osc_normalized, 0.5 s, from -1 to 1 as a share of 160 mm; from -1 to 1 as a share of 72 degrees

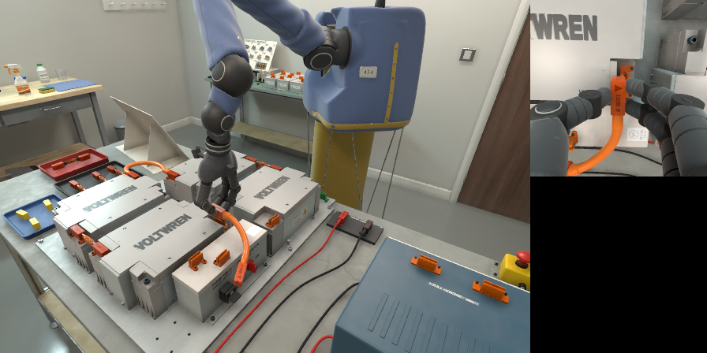R 651 -650 51, -8 -9 -99, -71 70 0, 13, tips 0 -19 176, 15 16 177, -15 17 178. Base. Camera 1341 -595 538, -86 10 -50, 11 99 0

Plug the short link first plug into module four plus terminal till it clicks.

[-0.055, 0.016, -0.086, -0.003, -0.003, -0.007, 1.00, 0.000, 0.000, 0.000, 0.000, 0.000, 0.000, 0.000, 0.000, 0.000, 0.000, 0.000, 0.000]
